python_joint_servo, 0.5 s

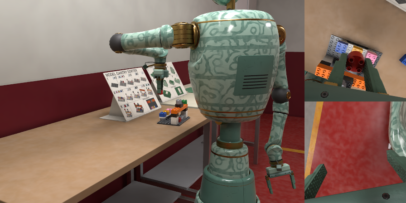R joints 7 22 -108 38 -152 28 -95, -33 -310 538, -26 -14 -96, 30 93 -21, 110. L joints 86 53 -99 122 108 -97 -26, 367 219 1027, -1 1 -100, 81 -58 -2, 30. Torso joints 441. Base. Camera -1252 835 1301, 93 -33 -19, -33 -94 -1
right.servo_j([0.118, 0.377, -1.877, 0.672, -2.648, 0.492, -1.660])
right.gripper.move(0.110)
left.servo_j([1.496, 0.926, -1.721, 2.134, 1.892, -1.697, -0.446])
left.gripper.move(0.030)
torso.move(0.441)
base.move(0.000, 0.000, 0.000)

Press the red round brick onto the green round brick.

right.servo_j([0.118, 0.377, -1.877, 0.672, -2.649, 0.492, -1.659])
left.servo_j([1.500, 0.549, -1.733, 2.039, 1.898, -1.706, -0.267])
left.gripper.move(0.018)
